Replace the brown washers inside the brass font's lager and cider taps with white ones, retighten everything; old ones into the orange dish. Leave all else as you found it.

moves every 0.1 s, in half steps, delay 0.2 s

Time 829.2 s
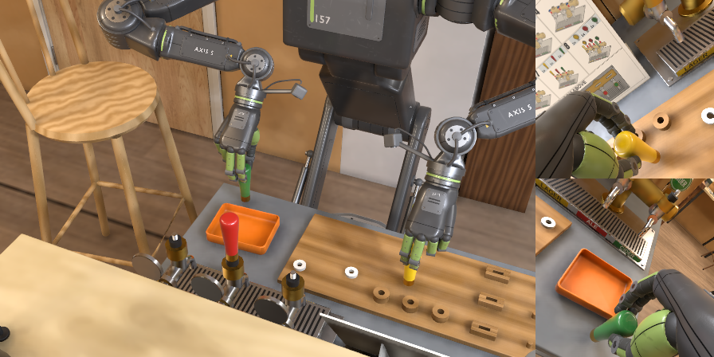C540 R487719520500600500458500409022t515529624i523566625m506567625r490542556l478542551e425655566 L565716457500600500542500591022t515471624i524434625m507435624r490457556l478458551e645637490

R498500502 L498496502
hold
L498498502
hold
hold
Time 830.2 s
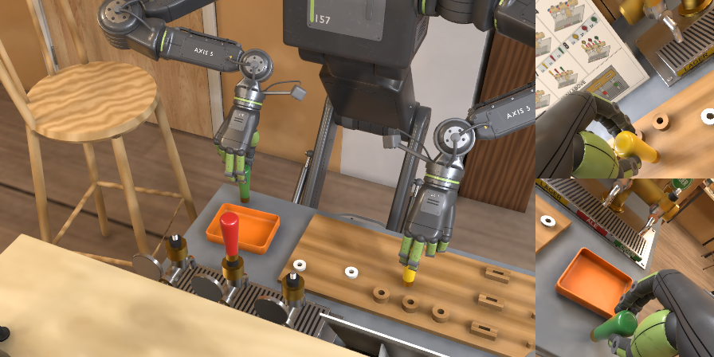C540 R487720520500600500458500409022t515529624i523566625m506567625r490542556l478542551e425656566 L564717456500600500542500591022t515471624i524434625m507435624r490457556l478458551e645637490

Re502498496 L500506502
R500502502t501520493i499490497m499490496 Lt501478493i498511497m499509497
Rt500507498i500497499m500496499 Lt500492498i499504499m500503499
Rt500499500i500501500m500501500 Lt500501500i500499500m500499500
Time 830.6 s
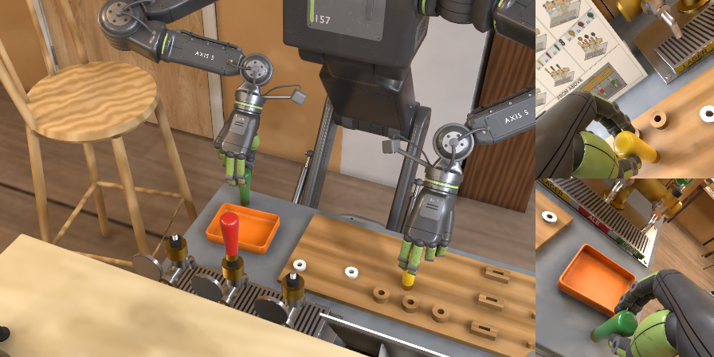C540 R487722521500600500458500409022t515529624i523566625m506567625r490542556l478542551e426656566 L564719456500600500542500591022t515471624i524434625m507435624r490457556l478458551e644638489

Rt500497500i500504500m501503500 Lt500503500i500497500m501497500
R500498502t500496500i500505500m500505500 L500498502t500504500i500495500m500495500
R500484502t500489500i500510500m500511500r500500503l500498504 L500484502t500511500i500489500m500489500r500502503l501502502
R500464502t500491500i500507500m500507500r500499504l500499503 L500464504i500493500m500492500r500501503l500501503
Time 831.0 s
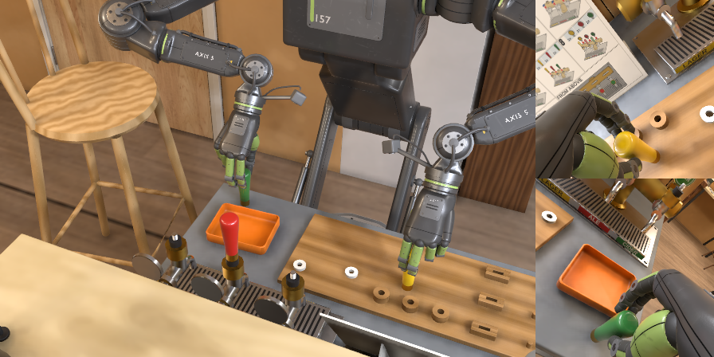C540 R487723521500600500458500409027t515526624i524569625m507569625r490542556l478542551e426656566 L564719456500600500542500591027t515474624i524431625m507432625r490457556l478458551e644638489

R500448502r500498507l501498506 L500446502t500506500i500497500r500502507l501502505
R498440496500504500500t500497500i500502500m500502500e496486500 L494438500500504500500t500503500i500499500m500497500r500500504l500501503e508474506
R489448475500514500500r500501503l500500503e501468480 L476444491500516500500r500500504l501502503e494472494
R478464451500524500500r500500502l500500502e508468468 L457456482500526500500r500500502l501501503
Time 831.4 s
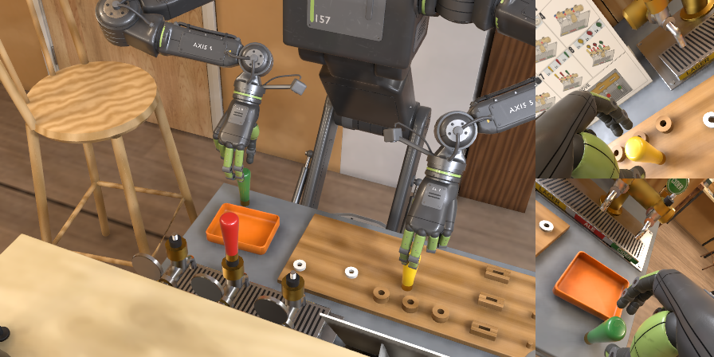C540 R487715520500600500458500409044t515517624i524576625m507577625r490541562l479539556e425653566 L564711456499600500542500591045t515483624i524423625m507424625r490459561l478460555e646636491

R471472432500532500500r500500502l500500502e514480465 L443462473500532500500i500499500r500500502
R468476426500536500500i500501500e516484463 L437462471500536500500r500500502
R466476426500538500500r500499501 L437462473498538500500r500501501l500500501
R468474428498538500500 L439462475498536500500r500501501
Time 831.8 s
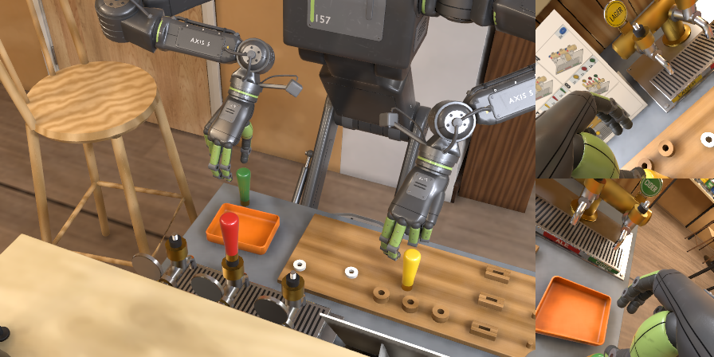C540 R482707508500600500441500419047t515516624i524578625m506579625r490541565l478539559e426648561 L554702451500600501560500580048t515484624i524422625m507421625r490459564l479461558e642630488

R470474428498536500500 L437460475500536500500
R470474426500536502500 L437460473500538500500
R468474426500538502500e532484454 L437462473498538502500
R468474426498538500500 L437462473498538502500
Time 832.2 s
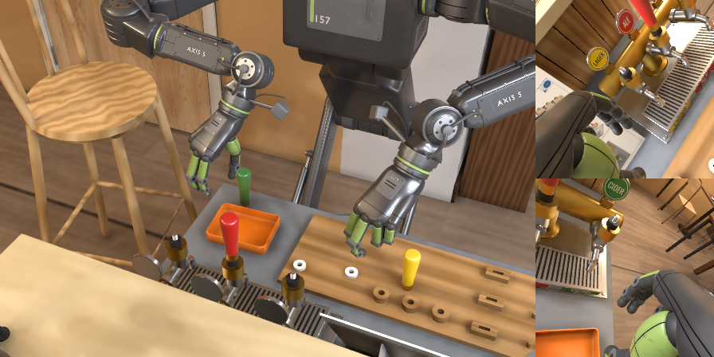C540 R475702492500600500421501439048t515516624i524578625m506579625r490540566l478539559e431646552 L541694445501600501580499561048t515485624i524422625m507421625r490460566l479461559e631625482

R468474426498536500500 L437466475500536500500
R468474426500536500500 L437472475500536500500
R468474426500538502500 L437488475500538500500
R468474428498536502500 L437502473500538502500
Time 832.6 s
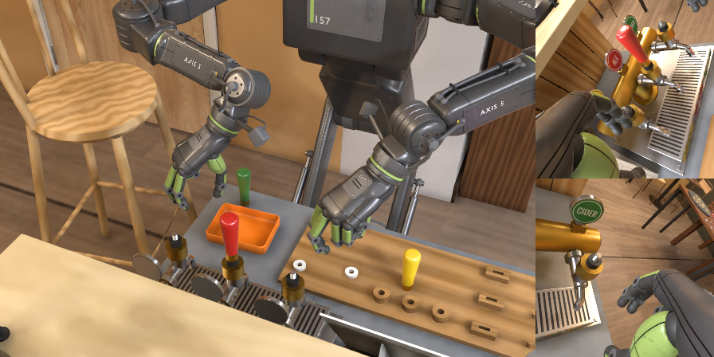C540 R469697477500600500408501461048t515516624i524578625m506579625r490540566l478539559e439644543 L529687439500600500592500539048t515485624i524422625m507421625r490460566l479461559e619624477

R469476430498534500500 L439512475498536502500e415536486
R471478438498530500500 L447518477498530500500e414534492
R480482459498522502500 L463514484498522500500e434524499
R487488477498514502500 L478508493498514502500
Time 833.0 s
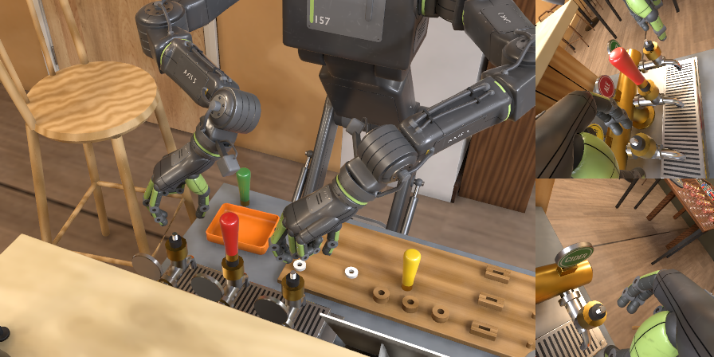C540 R462692458501600501400501491048t515516624i524578625m506579625r490540566l478539559e452642532 L513688432500600501600500509048t515485624i524422625m507421625r490460566l479461559e602631473

L490500500
R498496500
hold
hold
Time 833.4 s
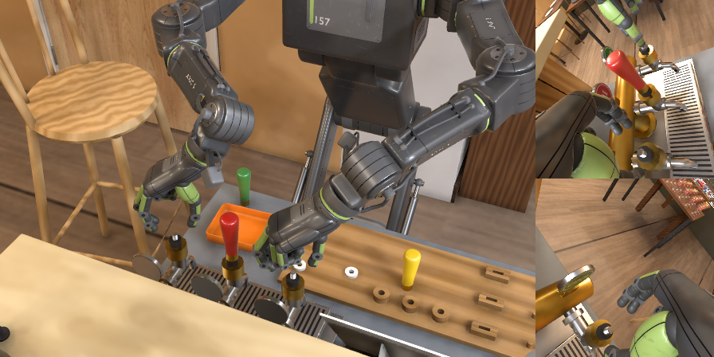C540 R460690453500600500400500499048t515516624i524578625m506579625r490540566l478539559e460640527 L509690430500600500600500500048t515485624i524422625m507421625r490460566l479461559e592634473

hold
R500498504
hold
L502498504
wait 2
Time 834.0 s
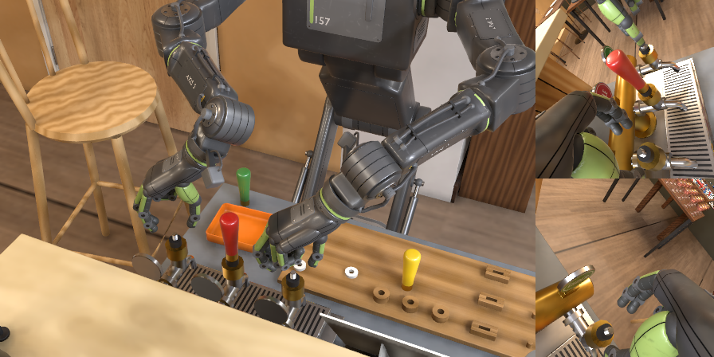C540 R460690453500600500400500499048t515516624i524578625m506579625r490540566l478539559e460640527 L509690430500600500600500501048t515485624i524422625m507421625r490460566l479461559e593634473

hold
R500512502 L500512506
R500528502 L500530506
R500546504 L502546504
R500554504e510522495 L500550502
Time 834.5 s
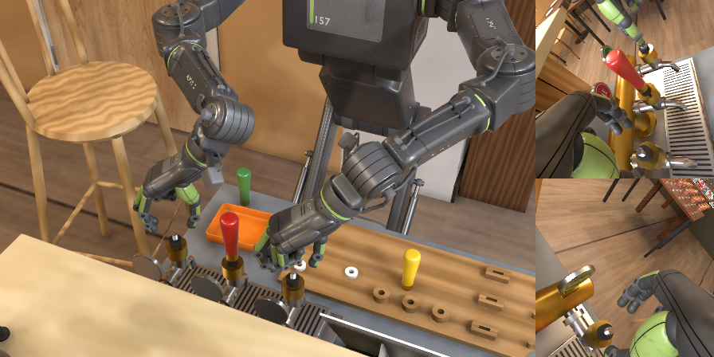C540 R459691453500600500400500499048t515516624i524578625m506579625r490540566l478539559e461641527 L509691430500600500600500501048t515485624i524422625m507421625r490460566l479461559e593635473

R500546504 L500546502
R500532502t500505500i500494500m500495500 L500534502t500494500i500506500m500505500
R500518504t500512500i500488500m500489500 L502518504t500488500i500512500m500511500
Ri500489500m500489500 Li500511500m500511500
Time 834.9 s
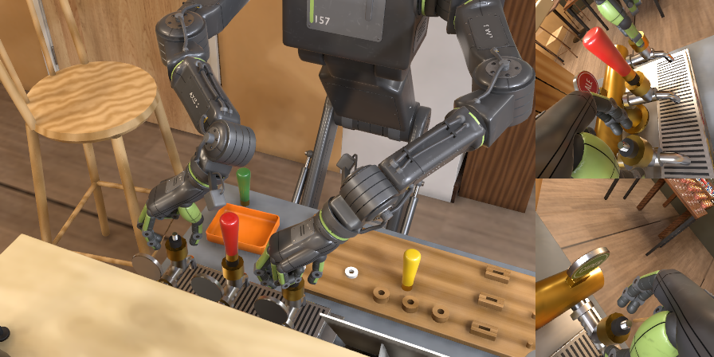C540 R460702453500600500400500499048t515516624i524578625m506579625r490540566l478539559e462645527 L509702430500600500600500501048t515485624i524422625m507421625r490460566l479461559e592641473

Rt500503500i500499500m500499500 Lt500497500i500501500m500501500
Rt501511498i499497499m500498499r500501498l501500498 Lt501487496i499505498m500503498r500500498l500499499
Rt502523493i498491497m499492496r500500497 Lt503475492i498510497m499508496r500500497l501500497
R500496504500496500500t503528490i498487496m499488495r500500497l501500497 L498496504500496500500t503471490i498514496m499512496l501500497
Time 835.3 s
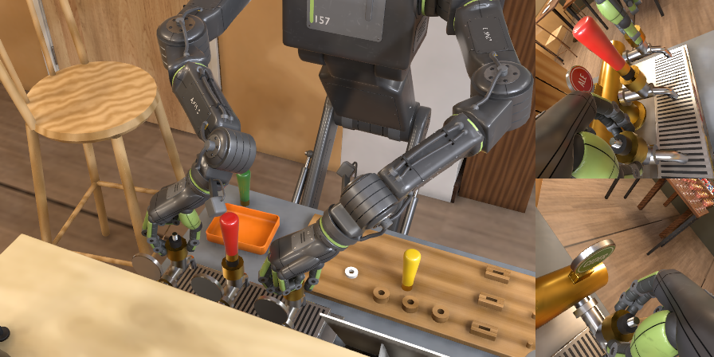C540 R460705453500600500400500499033t515522625i524570626m507571625r490540566l478539559e462647527 L509704430500600500600500501033t515478625i524430626m507430625r490460566l479461559e592642473

R498496504500472500500r500500497 L498494504500470500500t503473491r500500497l501499497
R496496504500444500500t502528490i499484496m500485495r500500497l500500498 L498494504500444500500t503471491i498516496m500513496r500500497l501500498e520458497
R496496504498436500500i499484496r500500497l500500498 L498494504500436500500t504471490r500500497l500500498
R496496504498440500500r500500497l500501498 L498496502500440500500r500500497l500500498e490432503
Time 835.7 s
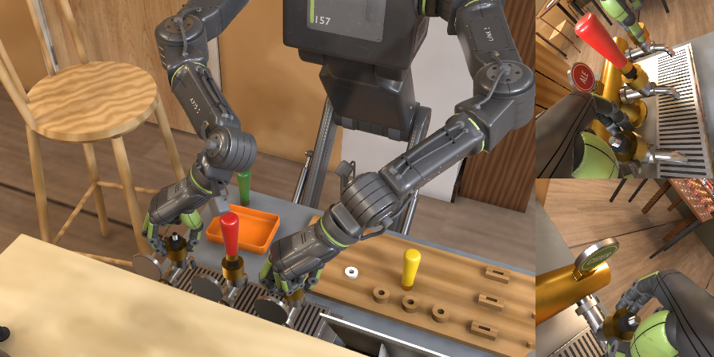C540 R460705453500600501400500490030t516526624i523570625m506571624r490540562l479539556e459647528 L510705430500600500599500510030t514475624i524430625m506430624r490460562l479461556e594641473

R498496504500444500500t501529490i498486496l500501498 L498496502500444500500
R498496502500444500500r500501497l500501498 L500496502500444498500r500499497l500499498
R498496502500442500500e460492532 L500496504500440498500e470470504
R498496502500440500500 L500496504500438500500e484500501
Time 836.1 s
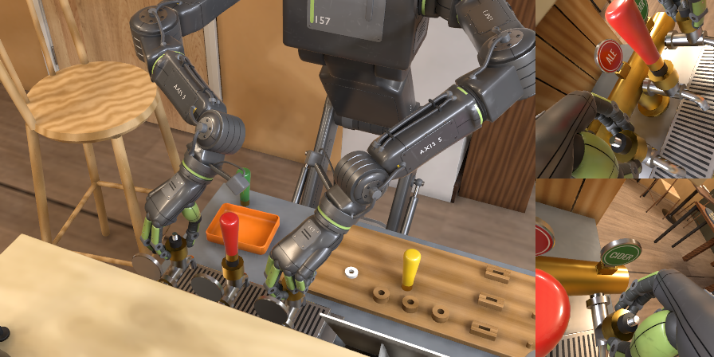C540 R460705453500600500415500448029t516525624i524569625m506570624r490540559l479540554e447646536 L509704430500600500585500552030t514475624i524430625m506430624r491460559l479460553e593626473

R498496502500438500500r499501499l500501499 L498496502500438500500r499499499l500499499e484524497
R498496502498436500500 L498496502500436500500
R498496502498430498500e473492529 L500496502500428500500
R498498504500422498500t500529490r500502499l500500499 L500496502500420500500r500498499l500499500e444512507
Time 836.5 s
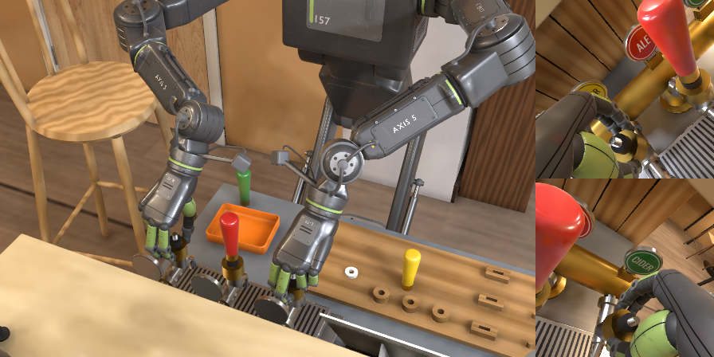C540 R460705453500600501446500416029t516525624i524569625m506570624r490541557l478541552e439645543 L509704430500600500554500584030t514475624i524430625m506430624r490459557l479459552e589624474

R498496502500422500500 L500496502500422500500
R498496502498426500500 L500496500500428500500
R498496502498430498500 L500496500500430500500e439534513
R498496502500430500500 L500496500500430500500
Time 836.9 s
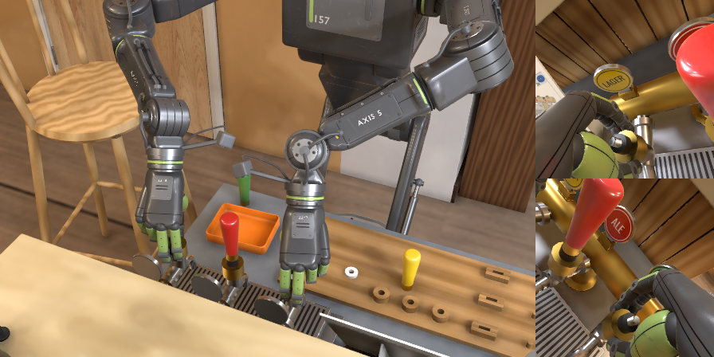C540 R460705453500600501499501400029t516525624i524569625m506570624r490543556l478542551e434644549 L509704430500600500501500600030t514475624i524430625m506430624r490457556l478458551e579626475

R500496502500428500500 L500496500500428500500
R500496502498434498500 L500496502502434500500
R500496502498460498500 L502496502502460500500
Rt500521494i499490498m500490497 L502496502500486500500t505479494i499511497m499509497
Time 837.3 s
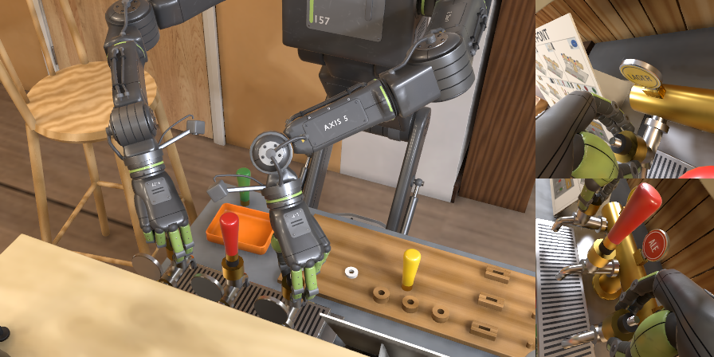C540 R459705453499600501550501413029t516525624i524569625m506570625r490543556l478541551e436648547 L509704430500600499450500587030t513475624i524431625m506430624r490457556l478458551e566633478

R500496502500496500500t500506499i500497500m500497500 L502496502500496500500t501494499i500503499m500503499
R500496502500506500500t500499500i500501500m500501500 L502496502502506500500t500501500i500499500m500499500
R502498502500532500500t500497500i500503500m500503500e485484513 L502496502502532500500t500503500i500497500m501497500
R500498502500558502500t500496500i500504500m500503500 L502496502500558500500t500504500i500496500m500496500
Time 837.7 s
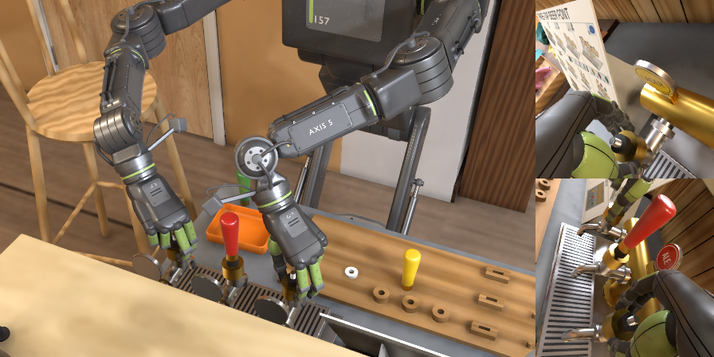C540 R459704453500600500565500424031t516525624i524570625m507571625r490543556l478541551e438650545 L509704430500600499435500576031t513476624i524430625m506430625r490457556l478458551e561635480

R502498502500568502500t500497500m500502500 L504498502500568500500e559474479
R504496502500570500500m500500499e492482506 L504500502500568502500i500499500
R506496502500568498500t500498500i499499500r500499501l500500501e500504500 L504498502500568502500t501502500m500501500r500502504l501502503
R504498500500572500500m499500500r500498504l500499504 L504498502502572500500t501501500m500501500r500501503l500501503
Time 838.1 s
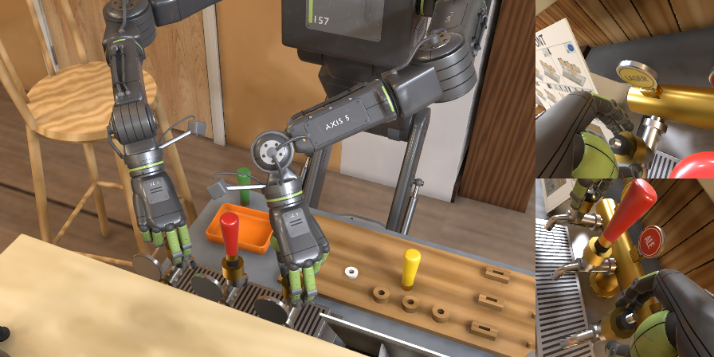C540 R459705453499600500533500406038t516521624i524574625m507574625r490543556l478541551e434645549 L509704430500600500467500594039t513480624i524426625m506426625r490457556l478458551e570631477

R502500500500580500500i499500500m500501501r500499503l500499503 L502500502502578500500r500502506l500502505
R502496500498584500500 L502498502500580502500t501500500r500501504l500501503
R502496500498578500500r500500502l501500502 L504498502500576502500m500499500r500500504e550502495
R502498500500572500500 L504498502500570500500r500500502l501500502e530496498
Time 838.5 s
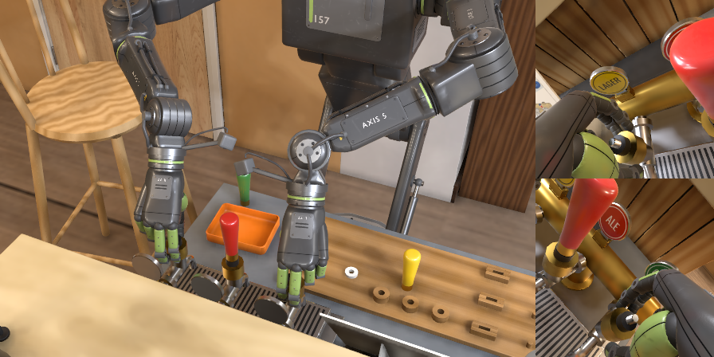C540 R459705453500600501479501402040t516519624i524574626m506574625r490542559l478541554e435645548 L509704430500600500522500598040t514481624i524426625m506426625r490458560l478460555e584628474

R500498502502570500500t499500500r500497504l501498503 L502498502500568500500r500500502
R502498502500566500500r500498504l501498503 L500496502500564502500r500500502
R502498502500560502500l501499503 L500498500500560502500r500500502l500500502
R502498502500558502500r500500502 L500498500500560500500r500501501
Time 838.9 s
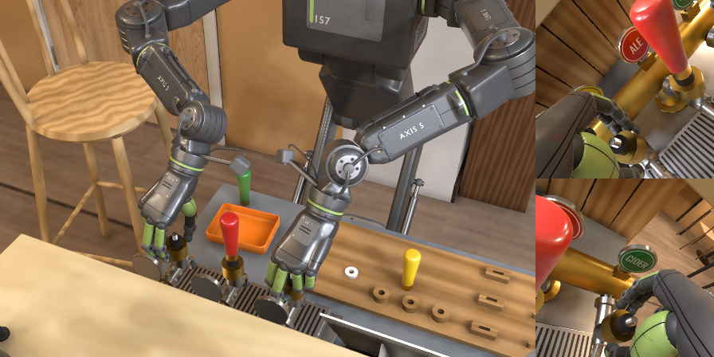C540 R459704453500600500430500429040t515519624i523574626m507574625r490541561l478540556e442646540 L509704430501600500570499571040t515481624i524426625m506425625r490459564l479460558e593629473

R502498502500560500500 L502498502498560500500r500501501e504568500
R500498502500564500500r500501501l500500501 L500496504498566502500e490580503
R500496502500564500500t500503500i500496500m500496500r500501501 L502498504500568500500t500497500i499503500m500503500
R502496502500544500500t500505500i500495500m500495500 L500498504500548500500t500495500i499505500m500504500
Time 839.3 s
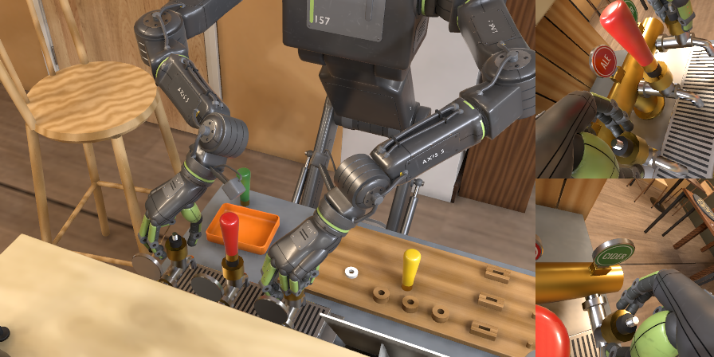C540 R459705453500600500405500468040t515519624i523574626m507574625r490540565l479539559e452648533 L509704430500600500594500534040t515481624i524426625m506425625r490460566l478461559e596639473

Ri500495500m500495500 L500500504m500504500
R500498504500502500500t500504500i500499500m500499500 Lt500499500i500505500m500504500
Ri500498499m500498499 Lt500501500i500499500m500504500
Rt501514497i499492498m499492497r500500498l500501498 Lt500497500i500501500m500501500
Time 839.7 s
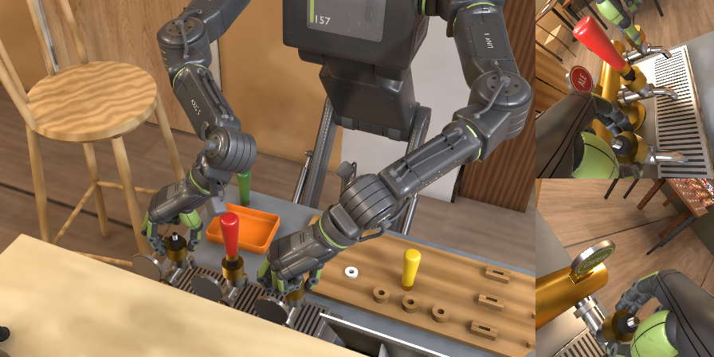C540 R460704453500600500400500500033t515522624i523570626m507571626r490540566l479539560e462648527 L509704430500600501600500500034t515478624i523430625m506429625r490460566l478460560e592647473

Rt502525492i499486496m499487495r500500497l501500497 Lt501484496i499507498m500505498r500500498l500500499
R500498504500498500500t503530490i498484496m499485495r500500497l501500497 L500496502500498500500t502478494i499511497m500508497r500500497l501500497
R500498504500476500500i498484496m500485495r500500497l501500497 L500496504500476500500r500500497
R498496504500448500500r500500497 L500496504498448500500t502479494i499511497m500509497r500500497l501499497
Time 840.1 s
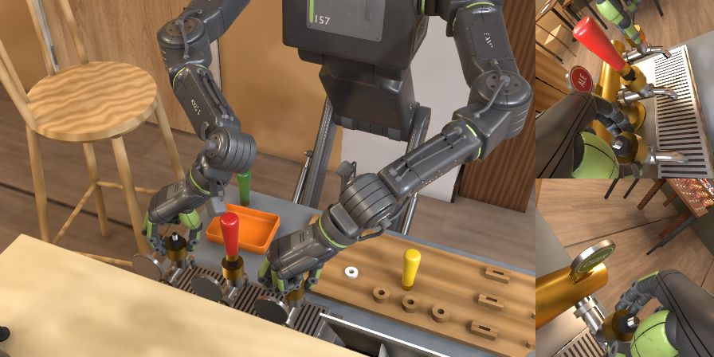C540 R460705453500600500400500499030t515525624i524569625m506570625r490540563l479539557e462648527 L509704430500600501600500501031t515477624i524431625m506431625r490460565l478460559e592647473

R498496504500434500500t503529490r500500497l500500498e438494537 L500496504498434500500r500500497
R498498504500434500500r500500497l500500498 L500496504500434500500r500500497l500500498
R498498502500436500500 L500496502502436500500r500500497l500500498
R498498502500436498500i498484495r500501498l500501498e452492538 L500498504502434500500t503478494i498512497m499511496l500500498e492494502
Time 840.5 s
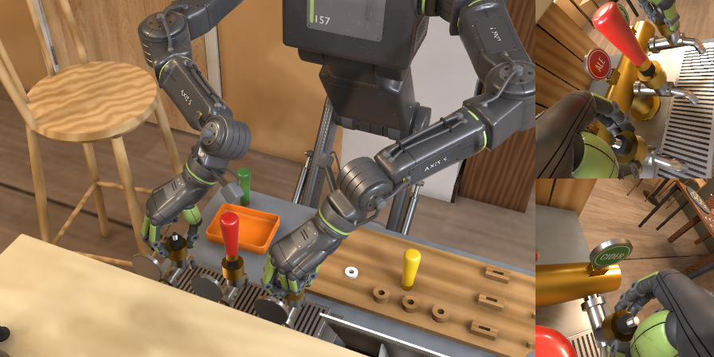C540 R460704453500600500408500462029t516524624i524568625m506569625r490540560l479539554e453648532 L509704430500600500593500538030t514476624i524431625m506431625r490460561l479460555e597642473

R498498502500428498500 L500498504500426500500t504476493r500499497l500499498e488526501
R500498502500420500500 L500496502500418500500t504475492i498513496m500512495l500499498e476540503
R500498504498418500500t501530489r499501498l500501499 L500496502500416500500t505471490i497515496m500514495l500499498
R500498504498418498500e466496538 L498496502500416500500t504470490i497517496m500515495r499499499
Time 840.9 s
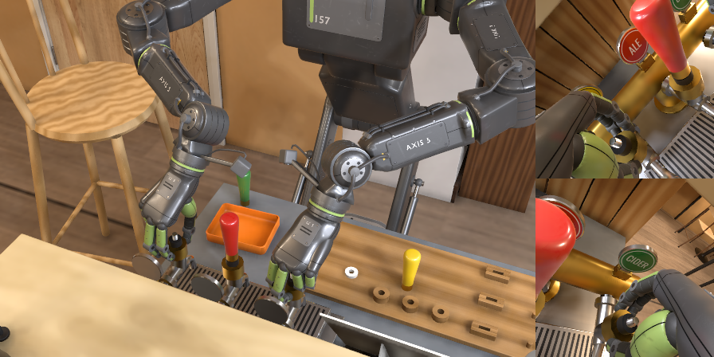C540 R460704453500600501439500420029t516524624i524568625m506569625r491541558l479540552e441646541 L509704430500600500561500579030t514475624i524431625m506431625r490460558l479459553e597641473

R500500504500418498500 L500496502500418498500
R500498502500422500500r500502499l500501499 L500496502500422498500r500498499
R500498502500428500500 L500496502500426500500e423502512
R500498502500430498500 L500496502500428500500
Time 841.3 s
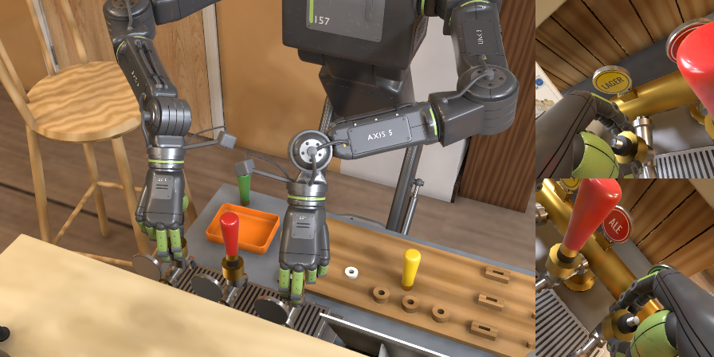C540 R460704453500600500497500400029t515525624i524568625m506569625r490542556l478541551e434645549 L509704430500600500504500600029t515476624i524432626m506431625r490459557l478458551e587644473

R500498502500428498500 L500496502502428500500
R500498502500426500500e530520469 L500496502502426500500e414500530
R502498502500442500500 L502496504500442498500t505470490i498515495m499513495
R502498502500472498500 L502496504500472500500
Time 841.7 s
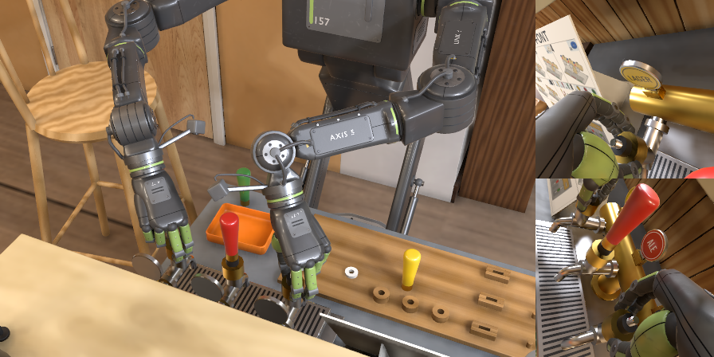C540 R459704453500600500549500413029t515525624i524568625m506569625r490543556l478542551e435649549 L509704430499600500451500587029t514476624i524432626m506431625r490457556l478458551e572646476

Rt500515496i498492498m500493498 Lt503485497i499507498m500507498
Rt500501500i500500501m500499500 Lt500501500i500501500m501500500
R500498502500518502500t500498500i500502500m500502500 L500496502502516500500t500502500i500498500m501498500
R500500502500546502500t500496500i500504500m500504500 L500498502502546500500t499504500i500496500m500496500
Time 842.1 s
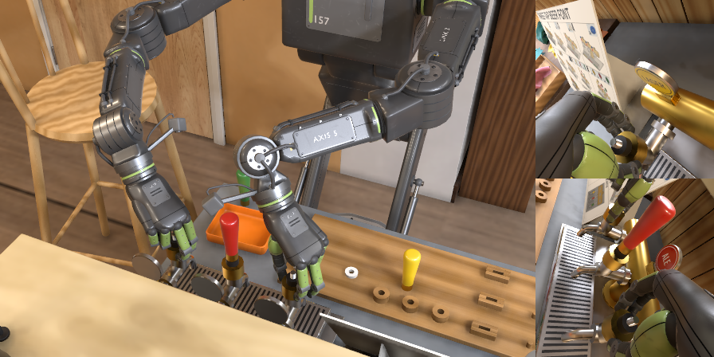C540 R459704453501600500565499424030t515524624i524569625m506569625r490543556l478542551e438650545 L509704430500600499435500576030t514476624i524431626m506431625r490457556l478458551e564645480

R500498502500566500500t500495500i500505500m500505500r500499502l500499501 L502498504500566500500t500505500i500494500m500495500r500501502l500501501
R502498502500570500500t500496500i499504499r500496504l501497503 L504498504500570500500t500503500i500496500m500496500r500503503l500501504e565486477
R504496502500570500500t500499500i499502499m500501499r500499505l500499504 L504498502500568500500t501501500m500499500r500502506l500501503
R504498502500570500500i499500500m500499500r500499503l500499503 L504498500500570500500r500501504l501501505
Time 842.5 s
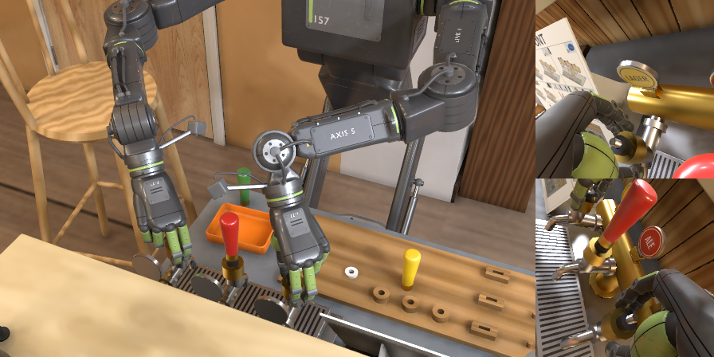C540 R459705453500600500534500406040t515519624i524574626m506574626r490542557l478541551e434648549 L509704430500600500467500594040t514481624i524426626m506426625r490458557l478459552e572645476

R504498500500576500500r500501505l501499505 L504500500500576502500
R504496500500582500500i500499500 L504500502502580502500r500500502l501501504
R502496500498584500500l501500504 L504498502500582502500t500499500e554498495
R502498500498582500500r500500502 L502496502500580502500r500500502l500500502e544490498
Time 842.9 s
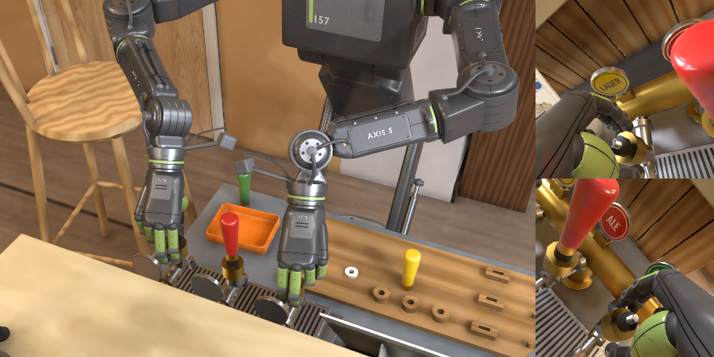C540 R459705453500600500480500402040t515519624i523575626m506574625r490541563l479539557e434644549 L509704430500600500522500598041t515481624i524425626m506425626r491460562l479460557e587643473

R502498500500580500500m500501500 L502498502500578500500r500500502l500500501
R500498502502576500500r500499501 L502498500500574500500r500500502
R500498502502572500500r500499501 L502498500500568502500
R502498502500568500500 L500496502500568502500
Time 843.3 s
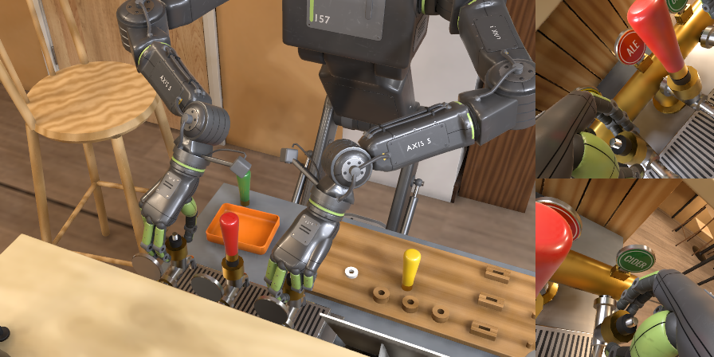C540 R459704453500600500427500432040t515519624i523574625m506574626r490541565l479539560e442644541 L509704430501600500574499568040t515481624i524425626m506425625r491460565l479461559e597642473

R502498504500568500500e562504455 L500498502500570500500
R502498504500572500500 L500498504500572500500
R502496502500560500500t500504500i500496500m500494499 L500498504498562502500t500495500i500506500m500505500e458516502
R502498502500532500500 L500496504498534502500
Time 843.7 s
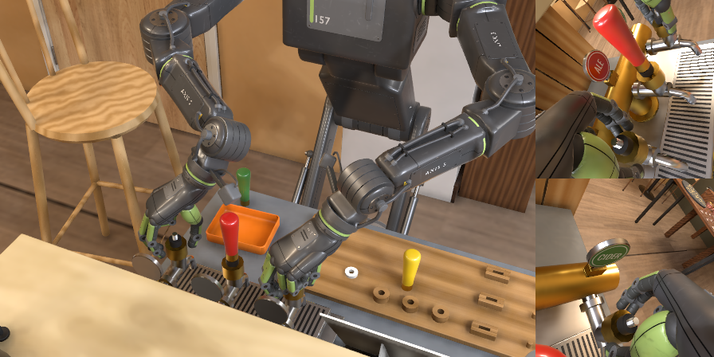C540 R459704453500600500402500479040t515519624i523574625m506575626r490540566l479539560e453646531 L509704430500600501597499522040t515481624i524425626m506425625r491460565l479461560e597646473

Rt500504500i500496500m500495500 Lt500495500i500506500m500505500
Rt500500501i500496500m500501500 Lt500498499m500502499
R500498504500486500500t500503500i500499500m500499500 L500498504500488498500t501486497i499508498m500507498r499500499l500500499
R500498504500460500500t501515497i499494499m500493498r500500498l500500498 L500498504500460498500t503474492i498513496m500512495r500500497l500500497
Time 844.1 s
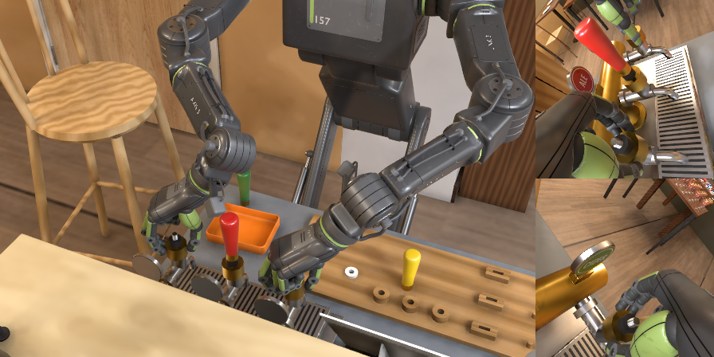C540 R460704453500600500400500500034t515522624i524571625m506571625r490540566l479539560e462646527 L509704430500600500600500501033t515478625i524430626m506429626r491460565l479461560e592648473

R500498504500438500500t502522494i499490498m500489497r500500497 L500496504500438500500t504468489i498515495m500514494r500500497l501500497
R498498504500432500500i499490497r500500497l501500497e438492541 L500496504500432500500r500500497
R498498504500432500500t501523493i499488497m500488496r500500497 L500496504500434500500i498516496m499515495r500500497l501499498e510476499
R498498502500434500500t501527491i498486496m500486495r500500497l501501497 L500496504500434500500l500500498e500502500
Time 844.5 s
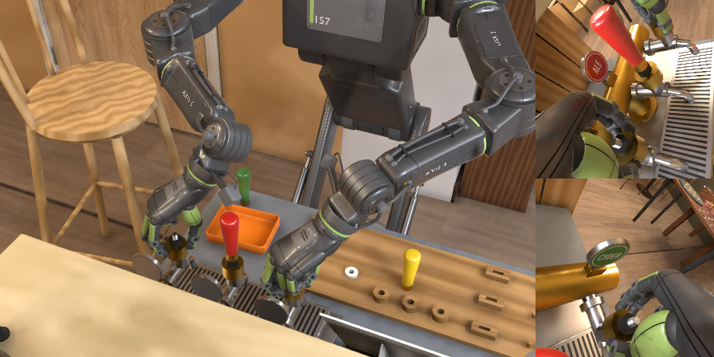C540 R460705453500600500406500467030t516524624i524570625m506570625r490540564l479539558e454646531 L509704430500600500594500533029t514475624i524432625m506431625r490460563l479461557e597645473

R498496502500428498500t501530490i498484496m500485495r500500497 L500496504500426500500i497516495r500500497l500500498
R498496502498420498500i498485496r500500497l500500498 L498496502500418500500l500500498
R498498502498418498500t500530489r500500497l500500498e458494542 L498496502500416500500t505470490r500499497l500499498
R500498504500418500500t500531489l500500498 L500496502500416500500
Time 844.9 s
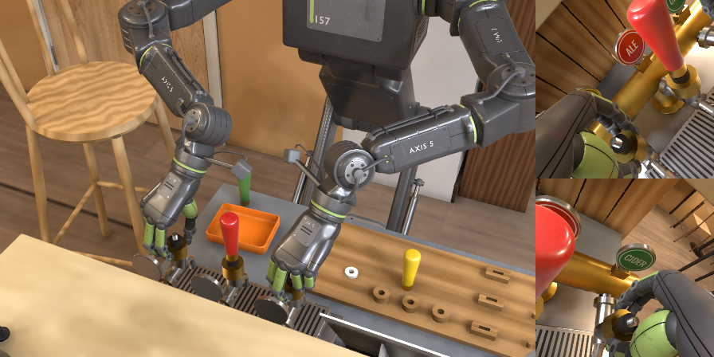C540 R460704453500600501436501423029t517524624i524568625m506569625r490540560l479540555e442644540 L509704430500600500565500576029t514475624i525432626m505431625r490460559l479461554e598643473

R500498504500418500500e477490525 L500496502500416498500
R500498502500422498500m499485494r499501498l500501498 L500496502502420498500t505471490r499499499l500499498
R500498502500428498500 L500496502500426500500
R500498502498430498500 L500496502500430500500
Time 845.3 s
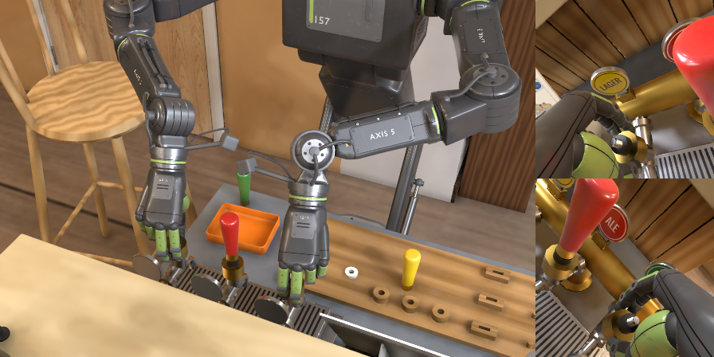C540 R460704453499600501492501400029t516525624i524569625m506569625r490540558l479540552e434643548 L509704430500600500508500600029t514475624i524432625m505431625r490459557l479460553e588644473

R500498502500430498500r500502499l500501499 L500496502500430500500i497515496m501513495r500498499
R500498502500430500500 L500496502502428500500e417500526
R500498502500434500500 L500496502502434500500
R502498502500460498500 L500496502500460500500t506472491
